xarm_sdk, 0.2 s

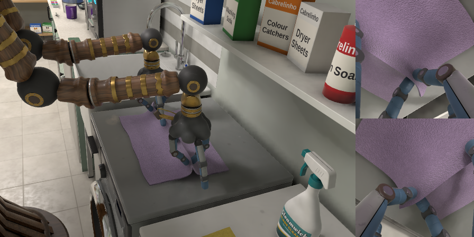R 681 -341 902, 7 0 -100, 100 -1 7, 2, tips 0 -8 176, 117 -1 176, 0 14 178, -116 0 177. L 682 12 903, 6 0 -100, -100 1 -6, 2, tips 0 8 175, 124 1 174, 1 -13 176, -116 0 177. Camera 290 -1056 1540, 37 78 -51, 92 -38 8
right.set_servo_cartesian([680.8, -341.0, 902.3, 176.3, -0.3, 89.5])
right.set_gripper_position(8)
right.move_thumb(0.0, -7.6, 176.2)
right.move_index(116.7, -0.7, 176.2)
right.move_middle(-0.1, 13.9, 177.5)
right.move_ring(-115.9, 0.0, 177.2)
left.set_servo_cartesian([681.6, 12.0, 902.5, -176.3, -0.2, -90.6])
left.set_gripper_position(8)
left.move_thumb(0.0, 8.2, 175.1)
left.move_index(124.2, 0.7, 174.1)
left.move_middle(0.5, -13.3, 175.6)
left.move_ring(-115.5, 0.0, 177.0)

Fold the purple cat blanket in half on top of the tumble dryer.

right.set_servo_cartesian([687.4, -342.2, 949.5, 170.9, 0.2, 90.1])
right.set_gripper_position(0)
right.move_thumb(0.0, 10.9, 163.1)
right.move_index(115.6, -0.4, 176.8)
right.move_middle(0.0, -17.8, 154.9)
right.move_ring(-116.0, 0.0, 177.3)
left.set_servo_cartesian([687.4, 13.7, 948.1, -171.2, 0.0, -90.1])
left.set_gripper_position(0)
left.move_thumb(0.0, -8.2, 163.2)
left.move_index(129.0, 0.4, 170.8)
left.move_middle(0.3, 14.1, 156.0)
left.move_ring(-115.3, 0.0, 177.1)
